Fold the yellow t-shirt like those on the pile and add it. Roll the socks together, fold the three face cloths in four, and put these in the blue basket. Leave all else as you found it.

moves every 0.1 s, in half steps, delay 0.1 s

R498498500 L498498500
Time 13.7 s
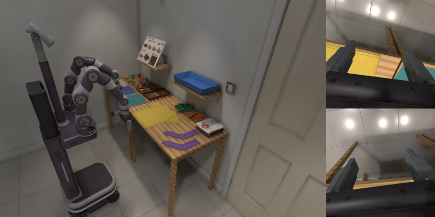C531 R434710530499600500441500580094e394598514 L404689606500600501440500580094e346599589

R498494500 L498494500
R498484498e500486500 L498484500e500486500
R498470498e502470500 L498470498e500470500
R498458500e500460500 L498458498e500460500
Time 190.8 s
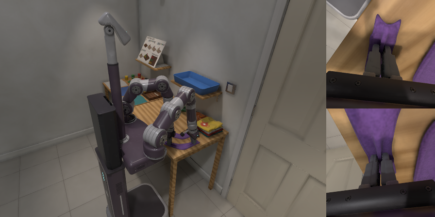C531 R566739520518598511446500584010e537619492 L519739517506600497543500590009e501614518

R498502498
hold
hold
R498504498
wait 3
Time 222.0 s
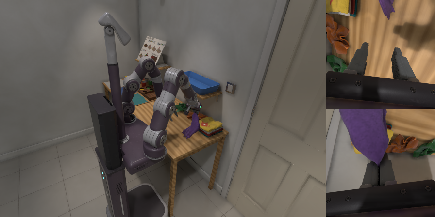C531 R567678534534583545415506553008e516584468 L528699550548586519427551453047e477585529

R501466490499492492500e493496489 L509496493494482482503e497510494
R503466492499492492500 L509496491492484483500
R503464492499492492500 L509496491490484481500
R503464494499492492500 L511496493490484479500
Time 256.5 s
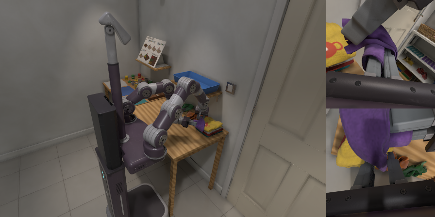C531 R578696542510591539403500525028e534600480 L576699529597506475478477405007e509628540

hold
hold
hold
hold
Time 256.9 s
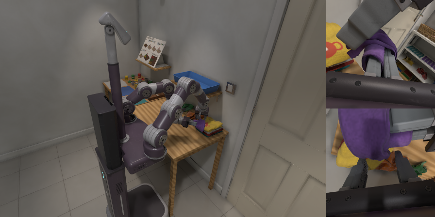C531 R578696542510592539403500525054e534600480 L576699529597507475477477405007e509628540

hold
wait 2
R497480492500500500505
R495462486500500500513
R494454482502496496500 L498498498
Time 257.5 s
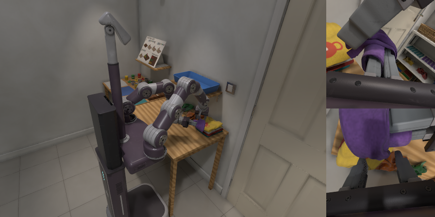C531 R578695541510592539403500525054e534600479 L576699529597507475478477405007e509628540

R496456480501490492503
R500468484499482488500
R505482487499476486503
R505488491498474484500
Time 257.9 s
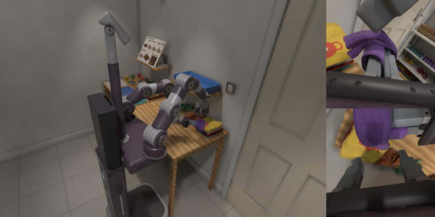C531 R578686538512591540402506517070e530594474 L576699529597506475477477405007e509628540

R503490492498472484503
R503490492500472484500
R503492492500474482500
R503494492500474482500
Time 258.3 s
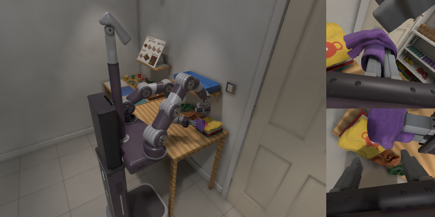C531 R579684536514589543402517496076e530592472 L576699529597507475478477405007e509628540

R503494492500474484506
R503494494500474484500
R503496492498474482500
R503496490498474482500
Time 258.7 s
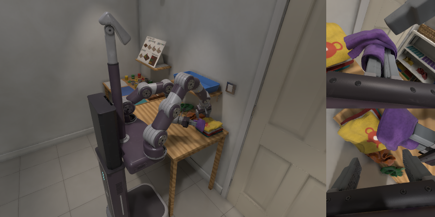C531 R580683535517587546407530477082e529591470 L576699529597506475478477405007e509628540

R503496490500474484504
R503498490500474484500
R501500488500474484500
R499500486498474484500
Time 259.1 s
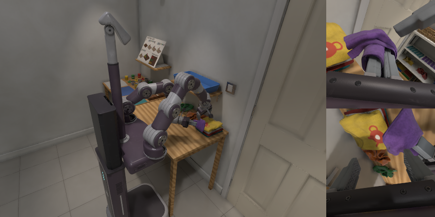C531 R581683533518585549418541459086e530590469 L576699529597506475478477405007e509628540

R498500484498474482503
R496504482500474482500
R496506480500472482500
R496506478498472484500
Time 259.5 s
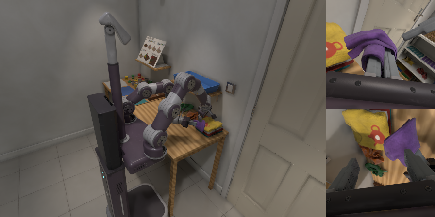C531 R581684530519583553434550444089e530589466 L576699529597507475478477405007e509628540

R494504480498474484503
R494502484501478486500
R494506484501484490500
R492508485501486490500
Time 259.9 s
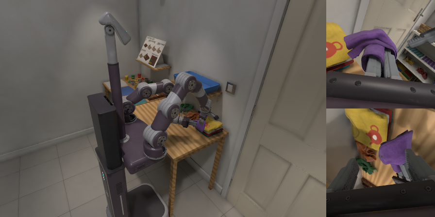C531 R580685526517581556452556433092e530589464 L576699529597507475478477405007e509628540

R488510481501484490500
R488512477499480488500
R492514477499478486500
R492512481499482490500
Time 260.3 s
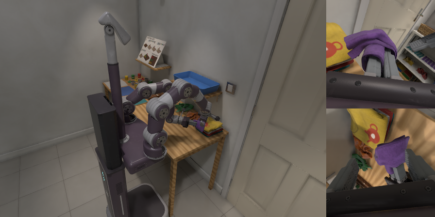C531 R579686522517579559466561428092e525597458 L576699529597507475478477405007e509628540

R493510487497488494500
hold
hold
R496500500500500500500
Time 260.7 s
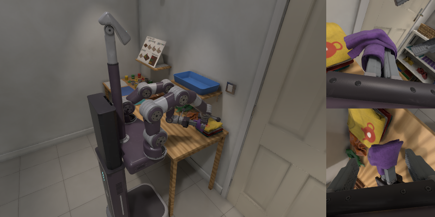C531 R579689520516579559477561425092e521604454 L576699529597507475477477405007e509628540

hold
hold
R498498498
hold
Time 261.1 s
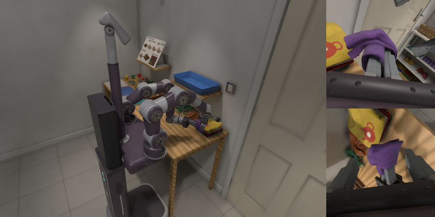C531 R578689520515579559477561425092e521605454 L576699529597507475477477405007e509628540

hold
hold
hold
hold
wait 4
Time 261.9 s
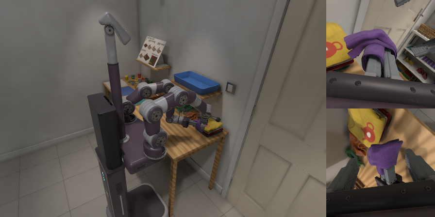C531 R578689520515579559477561425092e521605454 L576699529597507476478477405007e509628540

hold
hold
hold
hold
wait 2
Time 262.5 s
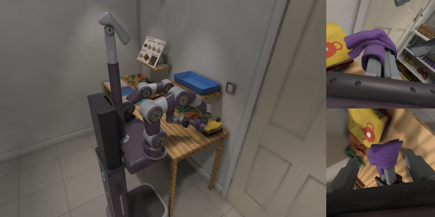C531 R578689520515579559477561425092e521605454 L576699529597507475478477405007e509628540

hold
hold
hold
hold
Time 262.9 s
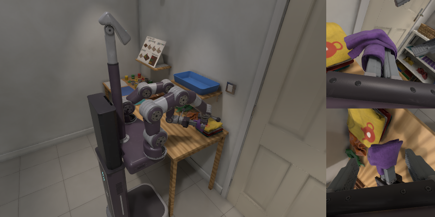C531 R578689520515579559477561425092e521605454 L576699529597507476478477405007e509628540

hold
hold
hold
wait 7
R498506504
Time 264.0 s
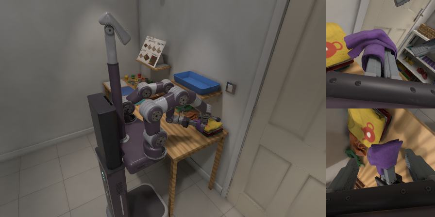C531 R578689520515579559477561425092e521605454 L576699529597507475478477405007e509628540

R501514512500502500500
R502528522502504502500
R505536528502504502500
R505542530500504502500e516542522 Le502500500
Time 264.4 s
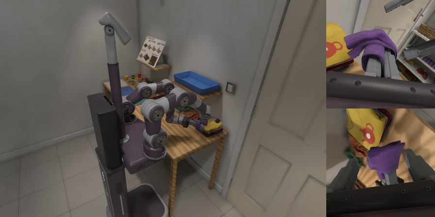C531 R579694523516579560475562425092e522607456 L576699529597507476478477405007e509628540

R505542532500504502500
R505542532502504502500
R505540530502504502500
R502530522
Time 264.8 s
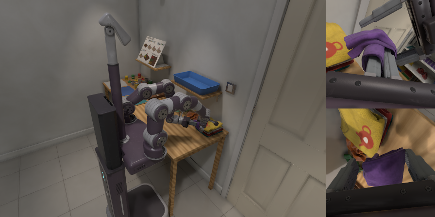C531 R581703530516579559471561426092e526616461 L576699529597507476478477405007e510628540

R501518514
R499508506502502500500
hold
R498498500500500500500
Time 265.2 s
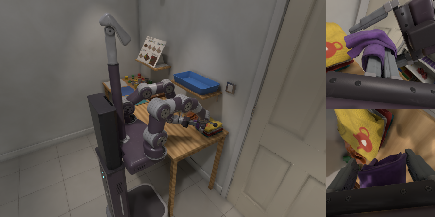C531 R581707533516579560470561427092e528620464 L576699529597507476478477405007e510628540

R500498500500500500478
hold
R498498498
hold
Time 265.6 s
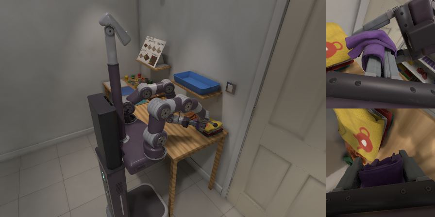C531 R582707533516579560470561427070e528620464 L576699529597507475478477405007e510628540

hold
R498498500500500500490
R498498500500500500490
R498498498500500500490
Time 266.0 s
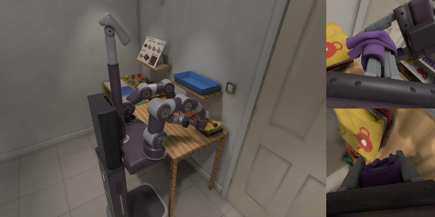C531 R581707533516579560470561427060e528620464 L576699529597506475478477405007e510628540

R498498498500500500490
R498496500500500500496
hold
hold
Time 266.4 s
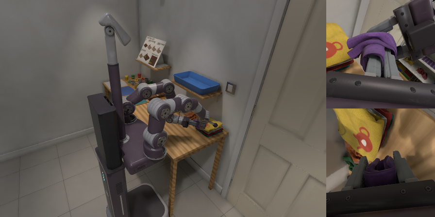C531 R581707533516579560470561427047e528620464 L576699529597506476478477405008e510628540

hold
R498498500500500500490
R498498500500500500490
R498498500500500500490
hold
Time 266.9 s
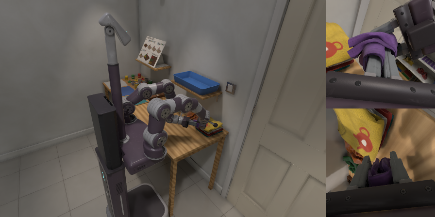C531 R582707533516579560470561427037e528620464 L576699529597506476478477405007e510628540

hold
R496498498
R496498498500500500490
R496498498500500500490
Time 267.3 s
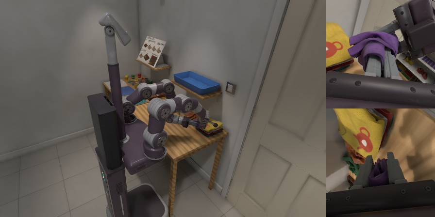C531 R582707533516579560470561427028e528620464 L576699529597506476478477405008e510628540

R496498500500500500491
hold
hold
hold
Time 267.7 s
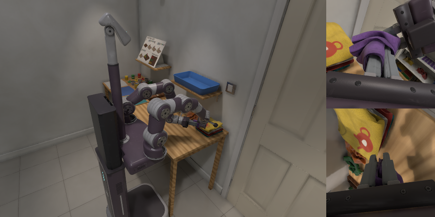C531 R582707533516579560470562427013e528620464 L575699529597506476478477405008e510628540

R496500498500500500494
hold
R496498500500500500494
R496498500500500500494
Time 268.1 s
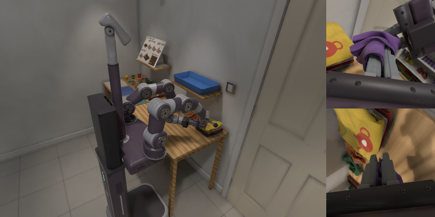C531 R582707533516578560470562427011e528620464 L575699529597507476478477405008e510628540

R496500500500500500495
hold
hold
R496498498
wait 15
L502498500502500500510
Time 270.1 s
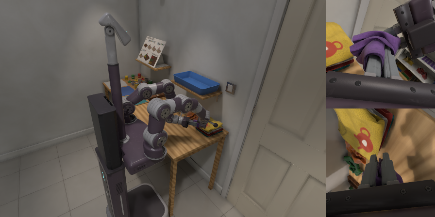C531 R582707533516578560470562427011e528620464 L575699529597507476478477405008e510628540

L502498500502500500504
L500496498
hold
hold
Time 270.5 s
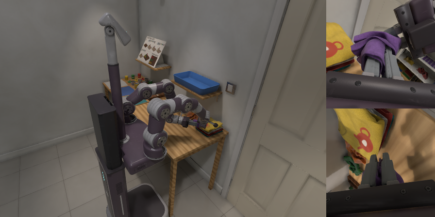C531 R582707533516578560470562427011e528620464 L575699529597507476478477405011e509628540

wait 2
L498498498500502498503
L494496499
L490496501
L484496502500500500500
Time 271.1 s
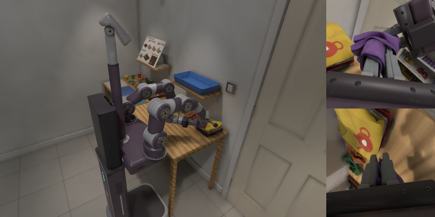C531 R582707533516578560470562427011e528620464 L575699530597506475477477405014e509628540

L478496502
L476496504
L475496507500500500497
L473496507
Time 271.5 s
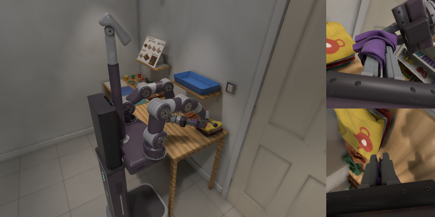C531 R581707533516578560470562427011e528620464 L570699530597507475478477405014e508627542

L471496507500500500503
L469496507
L469496507
L469496507
